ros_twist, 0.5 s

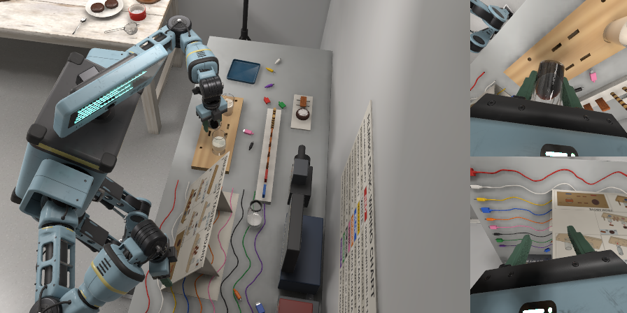R 390 -365 235, 13 2 -99, -25 97 -1, 72. L 401 284 123, 1 -2 -100, 77 64 0, 46. Base. Camera 629 -853 1492, -7 59 -80, 99 15 2

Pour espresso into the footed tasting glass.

right_twist: {linear: {x: 0.000, y: 0.000, z: 0.000}, angular: {x: 0.00, y: 0.00, z: 0.00}}
right_gripper: {position: 0.072}
left_twist: {linear: {x: 0.000, y: 0.001, z: 0.001}, angular: {x: 0.00, y: 0.00, z: 0.00}}
left_gripper: {position: 0.040}
cmd_vel: {linear: {x: 0.000, y: 0.000}, angular: {z: 0.000}}
